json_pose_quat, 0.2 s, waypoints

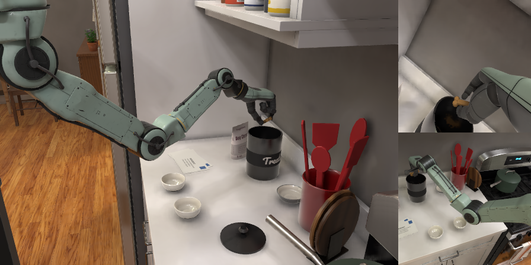R 794 368 229, 34 4 -94, 93 11 35, 10, tips 20 36 149, 21 76 150, 8 55 75, -13 52 67. Camera 283 -801 707, 20 90 -39, 98 -21 0
{"arm": {"position": [0.794, 0.368, 0.229], "rotation": [0.116, 0.652, 0.737, 0.132], "gripper": 0.010, "thumb": [0.020, 0.036, 0.149], "index": [0.021, 0.076, 0.150], "middle": [0.008, 0.055, 0.075], "ring": [-0.013, 0.052, 0.067]}}

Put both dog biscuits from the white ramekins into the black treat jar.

{"arm": {"position": [0.794, 0.368, 0.224], "rotation": [0.103, 0.654, 0.740, 0.117], "gripper": 0.000, "thumb": [0.021, 0.044, 0.146], "index": [0.022, 0.067, 0.148]}}
